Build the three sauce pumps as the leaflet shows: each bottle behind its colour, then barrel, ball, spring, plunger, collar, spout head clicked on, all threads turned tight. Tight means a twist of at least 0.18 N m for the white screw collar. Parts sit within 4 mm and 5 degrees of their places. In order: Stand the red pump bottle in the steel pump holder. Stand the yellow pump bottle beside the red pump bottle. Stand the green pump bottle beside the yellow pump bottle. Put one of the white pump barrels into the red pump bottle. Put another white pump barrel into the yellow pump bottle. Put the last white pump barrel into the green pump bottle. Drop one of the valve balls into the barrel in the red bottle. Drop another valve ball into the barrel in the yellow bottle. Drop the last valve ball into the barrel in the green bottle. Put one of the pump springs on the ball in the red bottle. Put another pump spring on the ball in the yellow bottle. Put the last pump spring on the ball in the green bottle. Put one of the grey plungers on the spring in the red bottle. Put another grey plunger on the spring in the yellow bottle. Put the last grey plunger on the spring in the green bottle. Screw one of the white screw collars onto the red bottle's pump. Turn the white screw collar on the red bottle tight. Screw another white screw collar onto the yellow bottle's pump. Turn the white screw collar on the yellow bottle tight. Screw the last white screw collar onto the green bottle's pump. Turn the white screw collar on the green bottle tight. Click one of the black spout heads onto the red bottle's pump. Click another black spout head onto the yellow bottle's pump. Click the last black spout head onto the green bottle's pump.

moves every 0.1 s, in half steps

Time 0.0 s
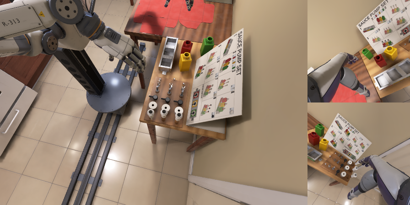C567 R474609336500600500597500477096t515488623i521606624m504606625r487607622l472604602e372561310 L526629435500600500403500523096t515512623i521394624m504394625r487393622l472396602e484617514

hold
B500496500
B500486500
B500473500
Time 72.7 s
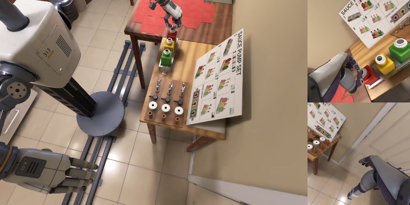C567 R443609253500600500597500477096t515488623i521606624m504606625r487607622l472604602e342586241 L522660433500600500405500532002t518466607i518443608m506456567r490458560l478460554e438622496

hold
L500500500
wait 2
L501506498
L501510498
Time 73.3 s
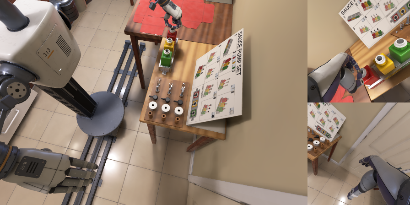C567 R443609253500600500597500477096t515488623i521606624m504606625r487607622l472604602e343586241 L522660433500600500405500532002t518466607i518443608m506456567r490458560l478460554e438622496

L504514498
L503512499
hold
hold
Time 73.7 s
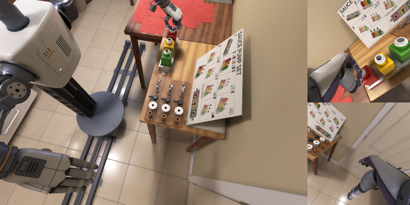C567 R443609253500600500597500477096t515488623i521606624m504606625r487607622l472604602e342586241 L523662433500600500405500532002t518467607i518443608m506456567r490458560l478460554e438622496

hold
L500502500
Lt500498499i500502499m500500501
Lt500499500i500501500
Lt500501500i500499500m500500499
L500500500t500504501i500497500m500500499
L500498500t500506501i499494500
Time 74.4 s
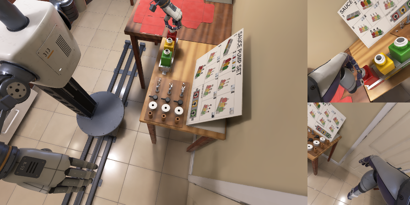C567 R443609253500600500597500477096t515488623i521606624m504606625r487607622l472604602e342586241 L522662433500600500405500532003t518467607i518442608m506456567r490458560l478460554e438622496

L500486500t500506501i499492500m500501503r500500502l500500502
L500470500t500504499i499495500m500501505r500501504
L500460500t500500499m500500506r500501505
L500462500t500498499r500501503l500500502
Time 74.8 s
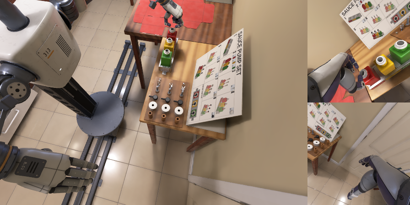C567 R443609253500600500597500477096t515488623i521606624m504606625r487607622l472604602e343586241 L522657433500600500405500532012t518473607i517435608m506457571r490459563l478460556e439621496

L500476500m500500503r500500502
Ll500500502
Lr500500501
hold
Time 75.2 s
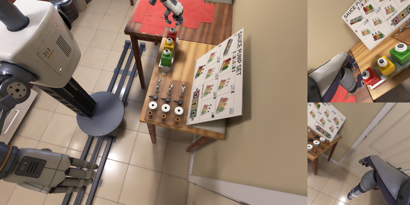C567 R443609253500600500597500477096t515488623i521606624m504606625r487607622l472604602e343586241 L522654433500600500405500532010t518471606i517435608m507457574r490459565l478460558e439621496

Ll501501501
Lt500500501i500499502
Lt500506509i498491511
Lt500521517i497476517
Lt499533516i498467514
Lt499530509i500473506
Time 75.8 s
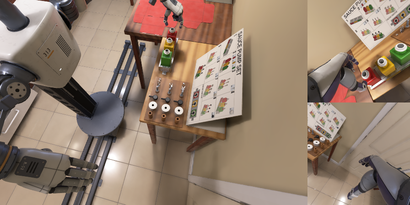C567 R443609253500600500597500477096t515488623i521606624m504606625r487607622l472604602e342586241 L522654433500600500405500532050t517496624i514405626m506457574r490460566l479461559e439621496

Lt498523501i501485500
Lt498511498i501493498
hold
hold
